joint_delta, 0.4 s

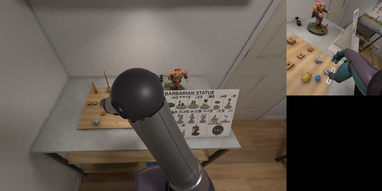R joints -52 35 -12 107 -38 57 156, 449 178 112, 26 3 -97, 12 -99 0, 37, tips 15 21 124, 23 73 125, 6 73 125, -10 41 66, -22 39 60. Torso joints 716. Base. Camera 20 153 759, 66 -2 -75, -3 -100 0

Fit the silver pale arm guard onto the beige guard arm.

R501581497472531482558501t500500500i500501500m500500500r500500500l500500500
